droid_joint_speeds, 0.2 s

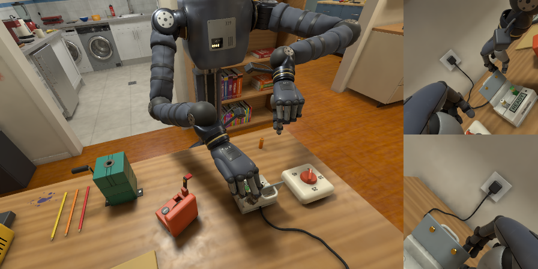R joints 37 18 -21 86 24 -57 6, 703 -171 109, 33 9 -94, 91 24 35, 16, tips 15 32 125, 23 62 126, 7 62 126, -10 40 66, -22 39 59. L joints 80 32 -92 113 26 -61 73, 566 -4 167, 31 -14 -94, -85 39 -34, 14, tips 15 -26 125, 15 -67 126, 7 -43 74, -10 -40 66, -21 -39 59. Torso joints 687. Camera 922 -329 513, -75 19 -63, 30 95 -7

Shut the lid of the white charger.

[-0.16, 0.06, 0.03, 0.25, -0.03, -0.08, 0.07, 0.84, 0.000, 0.000, 0.000, 0.000, 0.000, 0.000, 0.000, 0.000, 0.000, 0.000, 0.000, 0.000, 0.000, 0.000, 0.000, 0.00, 0.00, 0.00, 0.01, 0.00, -0.01, 0.00, 0.85, 0.000, 0.000, 0.000, 0.000, 0.000, 0.000, 0.000, 0.000, 0.000, 0.000, 0.000, 0.000, 0.000, 0.000, 0.000, 0.000]
